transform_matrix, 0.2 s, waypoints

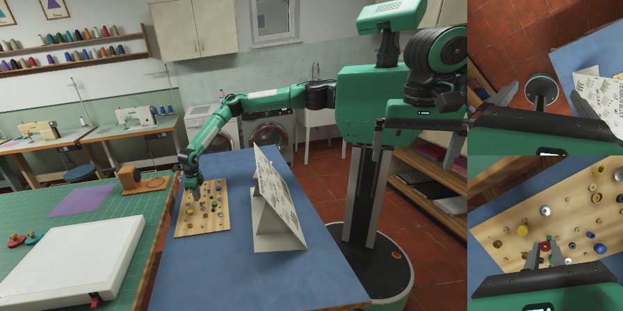R 517 -689 893, 0 -1 -100, -94 -34 0, 22. L 609 50 1254, 0 0 -100, 0 -100 0, 110. Base. Camera 1142 -34 1511, -75 -50 -44, -50 86 -12
right matrix: 0.340 -0.940 0.004 0.517 -0.940 -0.340 -0.010 -0.689 0.011 -0.001 -1.000 0.893; gripper: 0.022
left matrix: 1.000 0.000 -0.002 0.609 0.000 -1.000 0.002 0.050 -0.002 -0.002 -1.000 1.254; gripper: 0.110
base: 0.000 0.000 0.000

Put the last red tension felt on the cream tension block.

right matrix: 0.340 -0.940 -0.002 0.449 -0.940 -0.340 -0.001 -0.682 0.000 0.003 -1.000 0.896; gripper: 0.000
left matrix: 1.000 0.000 0.000 0.610 0.000 -1.000 0.002 0.050 0.000 -0.002 -1.000 1.253
